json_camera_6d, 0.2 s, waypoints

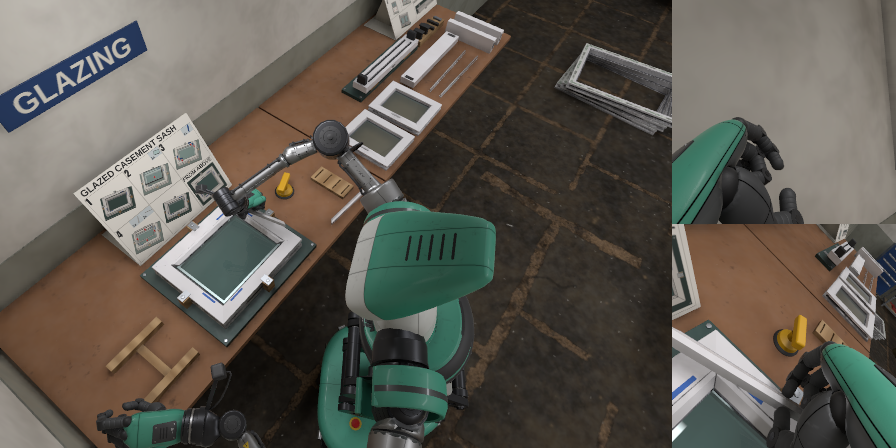R -278 -40 1383, -6 54 84, 42 -75 51, 4, tips 18 34 106, 19 59 108, 6 45 63, -10 43 56, -22 41 51. L -410 343 791, -88 -7 46, 46 2 89, 11, tips 17 -29 106, 18 -65 107, 6 -44 74, -10 -40 66, -21 -39 60. Base. Camera 1263, 5 -54 -84
{"right": {"position": [-0.278, -0.040, 1.383], "rotation": [-0.905, -0.385, 0.180, 0.421, -0.752, 0.508], "gripper": 0.004, "thumb": [0.018, 0.034, 0.106], "index": [0.019, 0.059, 0.108], "middle": [0.006, 0.045, 0.063], "ring": [-0.010, 0.043, 0.056], "little": [-0.022, 0.041, 0.051]}, "left": {"position": [-0.410, 0.343, 0.791], "rotation": [0.072, -0.997, -0.016, 0.464, 0.019, 0.886], "gripper": 0.011, "thumb": [0.017, -0.029, 0.106], "index": [0.018, -0.065, 0.107], "middle": [0.006, -0.044, 0.074], "ring": [-0.010, -0.040, 0.066], "little": [-0.021, -0.039, 0.060]}, "base": [0.000, 0.000, 0.000]}

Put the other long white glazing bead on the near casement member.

{"right": {"position": [-0.278, -0.037, 1.381], "rotation": [-0.919, -0.359, 0.162, 0.389, -0.765, 0.514], "gripper": 0.000, "thumb": [0.019, 0.041, 0.102], "index": [0.020, 0.049, 0.102], "middle": [0.006, 0.044, 0.062], "ring": [-0.010, 0.043, 0.055], "little": [-0.021, 0.041, 0.052]}, "left": {"position": [-0.410, 0.342, 0.792], "rotation": [0.072, -0.997, -0.015, 0.463, 0.020, 0.886], "gripper": 0.011, "thumb": [0.018, -0.028, 0.107], "index": [0.018, -0.065, 0.107], "middle": [0.006, -0.044, 0.074], "ring": [-0.010, -0.040, 0.066], "little": [-0.022, -0.039, 0.060]}, "base": [0.000, 0.000, 0.000]}
